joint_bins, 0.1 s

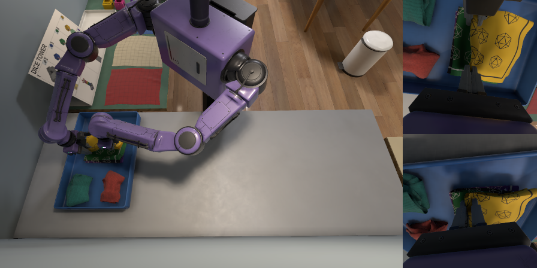R joints 89 19 56 49 -36 -80 -93, 620 -196 835, -10 9 -99, -67 -74 0, 13. L joints 71 0 95 66 40 89 -9, 535 -113 869, 15 -17 -97, -76 -65 0, 4. Torso joints 778. Base. Camera 519 434 1757, -30 -29 -91, -67 75 -1

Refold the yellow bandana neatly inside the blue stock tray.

128 129 128 129 127 128 129 27 128 128 128 128 128 128 128 0 128 128 128 128
